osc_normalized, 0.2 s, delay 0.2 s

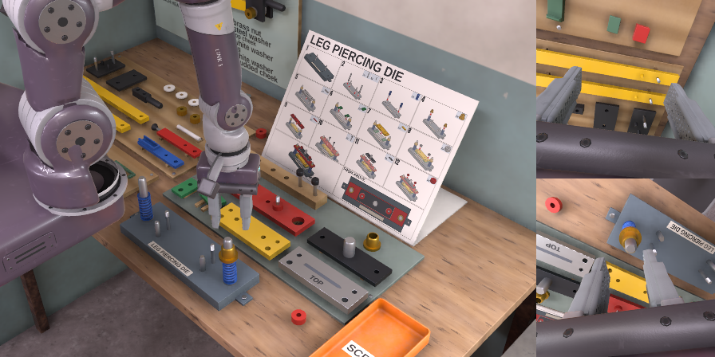R 285 -250 159, 0 0 -100, -62 78 0, 40. L 398 503 162, 0 0 -100, 0 100 0, 94. Base. Camera -303 -929 934, 56 56 -61, 71 -71 0

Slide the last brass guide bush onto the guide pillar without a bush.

[0.259, -0.117, 0.022, -0.007, -0.009, -0.034, 0.16, 0.000, 0.000, 0.000, 0.000, 0.000, 0.000, -1.00, 0.000, 0.000, 0.000]
